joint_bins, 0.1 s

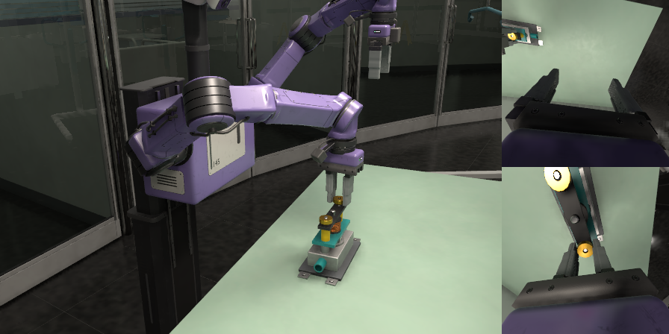R joints 126 24 63 99 -32 -91 5, 471 -55 136, 0 0 -100, -100 9 0, 29. L joints 153 35 54 76 9 -139 86, 475 242 393, 0 0 -100, 0 100 0, 94. Torso joints 683. Base. Camera 793 -1079 609, -45 82 -35, 88 47 -3

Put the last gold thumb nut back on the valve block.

135 123 119 127 134 136 161 63 128 128 128 128 128 128 128 255 128 128 128 128
